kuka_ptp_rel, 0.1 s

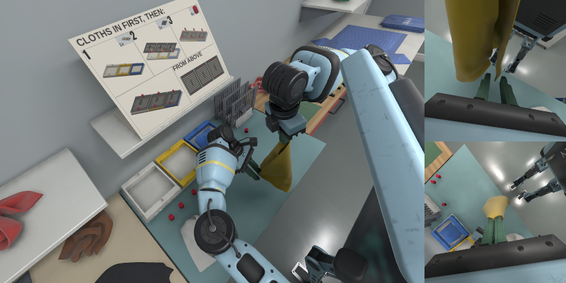R joints 144 16 -87 89 122 -113 -167, 411 -67 380, -10 -19 -98, -91 42 1, 2. L joints 110 5 -85 60 127 -105 -101, 454 -22 185, -66 -20 -72, -30 95 1, 22. Torso joints 432. Base. Camera 279 320 821, 50 -42 -76, -72 -69 -9

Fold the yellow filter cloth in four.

R: GRIP(0.0)
L: GRIP(21.0)
